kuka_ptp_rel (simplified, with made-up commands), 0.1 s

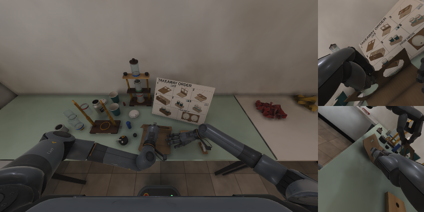R joints 11 50 -42 98 94 -51 -76, 416 -152 794, 1 19 -98, 3 98 19, 28, tips 58 103 74, 33 143 97, 6 153 101, -22 144 97. L joints 43 40 -105 104 -44 -81 117, 468 19 911, 64 -2 -77, -75 17 -64, 0, tips 17 -41 123, 24 -54 125, 6 -53 124, -14 -42 57. Torso joints 775. Base. Head 0 49. Camera 127 0 1527, 66 0 -75, 0 -100 0

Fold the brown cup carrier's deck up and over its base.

R: PTP_REL {A1 0.01, A2 -0.05, A3 0.01, A4 -0.12, A5 0.04, A6 -0.01, A7 -0.12}
R: GRIP(27.8)
L: PTP_REL {A1 -0.01, A2 -0.10, A3 0.02, A4 -0.06, A5 0.01, A6 -0.03, A7 -0.05}
